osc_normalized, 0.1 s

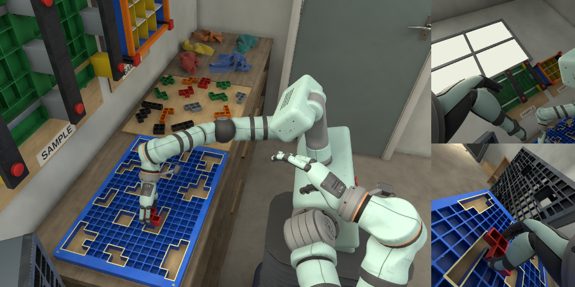R 583 149 77, 0 0 -100, 0 100 0, 45, tips 13 10 105, 17 68 105, 3 68 105. L 197 266 474, 66 -49 -58, -63 7 -77, 81, tips 13 10 103, 18 -89 104, 3 -90 105. Base. Camera 241 763 954, 17 -74 -65, -97 -23 2

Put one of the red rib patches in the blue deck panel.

[0.000, 0.000, 0.000, 0.000, 0.000, 0.000, 0.24, 0.000, 0.000, 0.000, 0.000, 0.000, 0.000, 0.000, 0.000, 0.000, 0.000, 0.000, 0.000, 0.000, 0.000, 0.000, -1.00, 0.000, 0.000, 0.000, 0.000, 0.000, 0.000, 0.000, 0.000, 0.000, 0.050, 0.165, -0.011]
